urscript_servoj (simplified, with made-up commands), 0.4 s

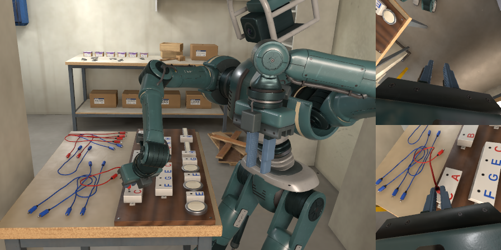R joints 101 -9 -129 68 -80 100 -23, 481 -87 935, 2 -72 -70, -100 -3 1, 11. L joints 143 65 -124 107 -66 99 -137, 391 338 1146, 0 0 -100, -9 100 -1, 26. Torso joints 411. Base. Camera 859 785 1432, -53 -79 -31, -84 55 3
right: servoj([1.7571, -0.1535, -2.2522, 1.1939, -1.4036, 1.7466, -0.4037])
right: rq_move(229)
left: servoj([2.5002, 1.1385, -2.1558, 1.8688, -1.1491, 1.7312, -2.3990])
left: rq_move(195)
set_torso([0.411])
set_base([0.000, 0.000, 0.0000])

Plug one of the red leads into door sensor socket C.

right: servoj([1.7337, -0.1614, -2.2615, 1.1780, -1.4131, 1.7362, -0.4010])
right: rq_move(239)
left: servoj([2.4988, 1.1364, -2.1560, 1.8669, -1.1489, 1.7303, -2.3997])
set_base([0.000, 0.000, 0.0004])
